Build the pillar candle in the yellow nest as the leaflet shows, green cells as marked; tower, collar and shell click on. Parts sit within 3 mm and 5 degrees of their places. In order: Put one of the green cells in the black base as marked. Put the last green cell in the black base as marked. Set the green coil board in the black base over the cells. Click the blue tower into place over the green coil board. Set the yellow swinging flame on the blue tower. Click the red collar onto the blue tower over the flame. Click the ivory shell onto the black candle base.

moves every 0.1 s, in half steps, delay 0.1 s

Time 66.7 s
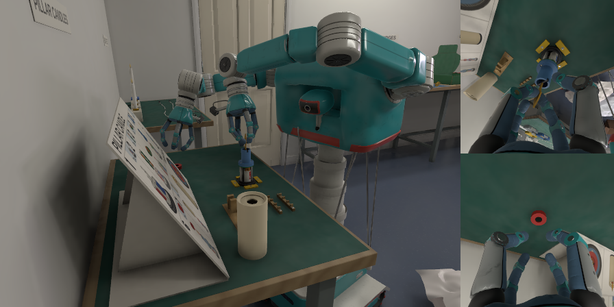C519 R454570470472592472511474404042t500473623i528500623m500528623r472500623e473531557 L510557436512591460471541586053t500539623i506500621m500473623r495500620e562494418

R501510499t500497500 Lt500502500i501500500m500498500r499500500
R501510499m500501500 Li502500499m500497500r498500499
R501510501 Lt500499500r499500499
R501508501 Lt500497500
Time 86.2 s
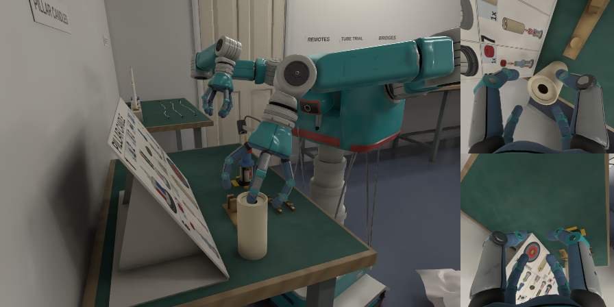C519 R489546480477592469555486418046t500470623i529500623m500530623r470500623e473513562 L510558360463588472507533594078t500546623i545500623m500454623r455500623e601504380

L501526501
L503520500
L503514500
hold
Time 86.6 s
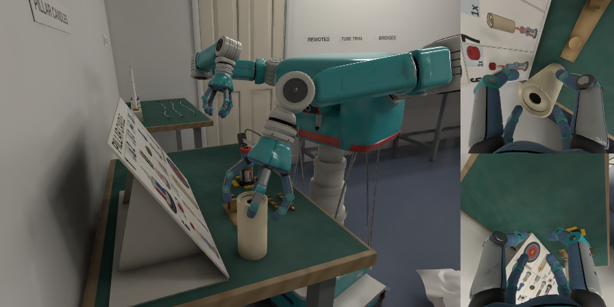C519 R489546480477592469555486418046t500470623i529500623m500530623r470500623e473513562 L510565360463588472507533594078t500546623i545500623m500454623r455500623e601507379

hold
hold
Lt500495500i495500500m500505500r505500500
hold
Lt500495500i495500500m500505500
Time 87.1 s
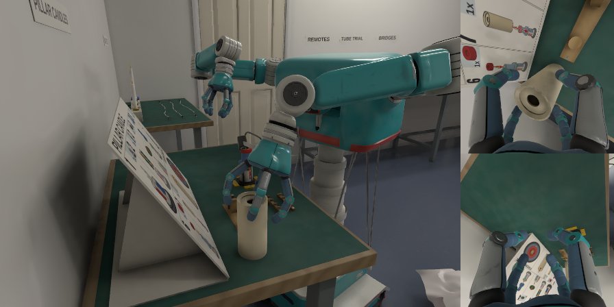C519 R489546480477592469555486418046t500470623i529500623m500530623r470500623e472513562 L510566360463588472507533594074t500544623i544500623m500456623r456500623e601507379

Lt500495500i495500500m500505500r505500500
Lt500495500i495500500m500505500r505500500
Lt500495500i495500500m500505500r505500500
Lt500495500i495500500m500505500r505500500
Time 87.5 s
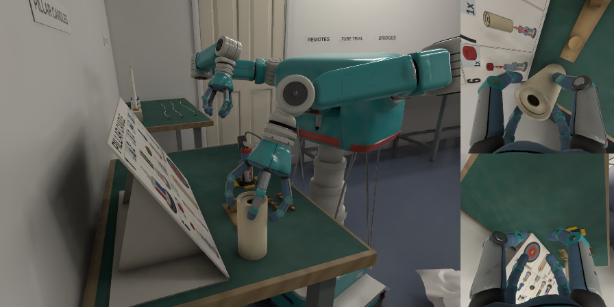C519 R489546480477592469555486418046t500470623i529500623m500530623r470500623e472513562 L510565360463588472507533594063t500538623i538500623m500461623r462500623e601507379

Lt500495500i495500500m500505500r505500500
Lt500499500i495500500m500505500r506500500
Lt500499500i499500500m500501500r501500500
Lt500481494i475500491m500525491r526500490
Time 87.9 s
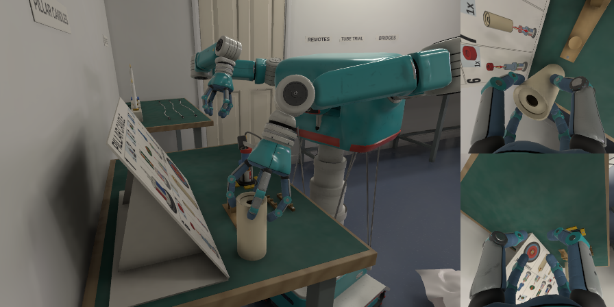C519 R489546480477592469555486418046t500470623i529500623m500530623r470500623e472513562 L510565360463588472507533594057t500535624i535500623m500465623r465500624e601507379

Lt500465482i455500472m500545473r546500471
Lt500456470i447500453m500553454r554500452
Lt500458470i448500454m500552455r553500453
L500492500t500459471i449500456m500551456r552500454
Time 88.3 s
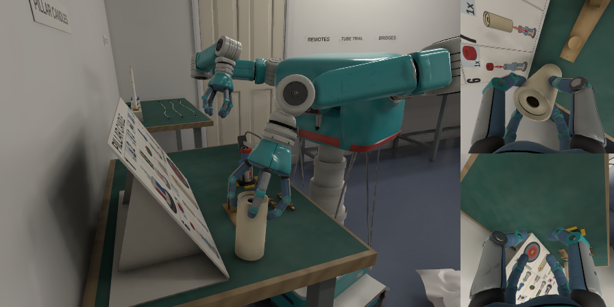C519 R489546480477592469555486418046t500470623i529500623m500530623r470500623e472513562 L510565360463589472507533594050t500532622i531500622m500468622r468500622e601507379

L500482500i450500457m500551457
L501466501
L501452501
L501452501e503472506
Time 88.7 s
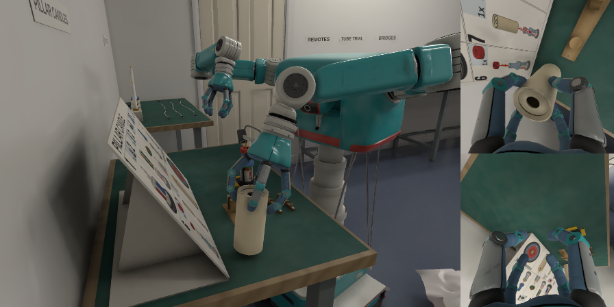C519 R489546480477592469555486418046t500470623i529500623m500530623r470500623e472513562 L510561360463588472507533594050t500531622i531500621m500468621r468500622e601506380

L501462501e504478504
L503476500
L503488500
hold
